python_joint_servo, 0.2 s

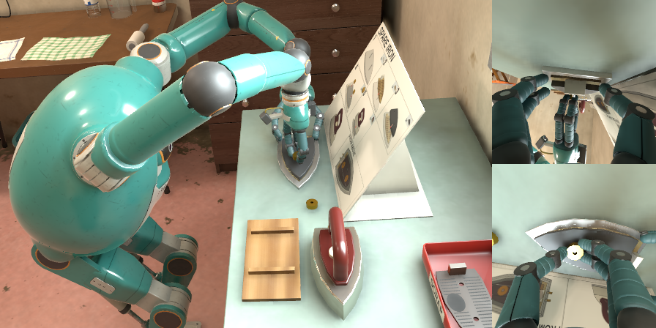R joints 159 51 -117 100 -52 69 137, 491 -58 41, 0 0 -100, -29 96 0, 15, tips 0 -17 145, 12 14 146, -12 15 146. L joints 112 79 -77 110 -43 45 39, 490 51 25, -5 -79 -61, 100 -1 -7, 76, tips 0 47 145, 12 -46 147, -12 -46 147. Torso joints 322. Base. Camera 495 -1163 830, -10 80 -59, 99 5 -9
right.servo_j([2.781, 0.883, -2.039, 1.739, -0.913, 1.213, 2.386])
right.gripper.move(0.015)
right.move_thumb(0.000, -0.017, 0.145)
right.move_index(0.012, 0.014, 0.146)
right.move_middle(-0.012, 0.015, 0.146)
left.servo_j([1.950, 1.372, -1.352, 1.928, -0.746, 0.786, 0.683])
left.gripper.move(0.076)
left.move_thumb(0.000, 0.047, 0.145)
left.move_index(0.012, -0.046, 0.147)
left.move_middle(-0.012, -0.046, 0.147)
torso.move(0.322)
base.move(0.000, 0.000, 0.000)

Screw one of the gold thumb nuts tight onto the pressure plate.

right.servo_j([2.824, 0.861, -2.105, 1.737, -0.864, 1.173, 2.749])
right.gripper.move(0.001)
right.move_thumb(0.000, -0.011, 0.143)
right.move_index(0.012, 0.010, 0.145)
right.move_middle(-0.012, 0.010, 0.144)
left.servo_j([1.942, 1.362, -1.362, 1.918, -0.745, 0.795, 0.686])
left.gripper.move(0.077)
left.move_thumb(0.000, 0.048, 0.146)
left.move_index(0.012, -0.046, 0.146)
